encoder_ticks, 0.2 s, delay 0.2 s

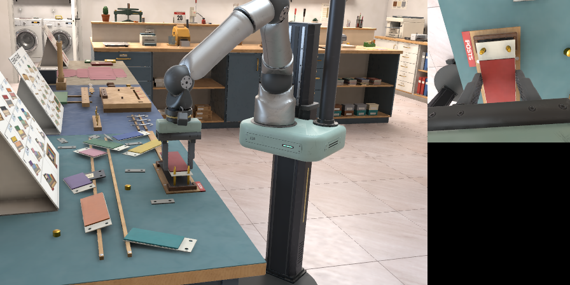R joints -28 46 -35 91 31 53 109, 611 40 52, 0 1 -100, 79 -62 0, 55. Torso joints 531. Camera 1545 837 471, -78 -57 -28, -60 80 4
1733,2570,1647,3080,2406,2655,3294,55,531

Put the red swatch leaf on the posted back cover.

1742,2594,1662,3086,2421,2625,3284,50,531
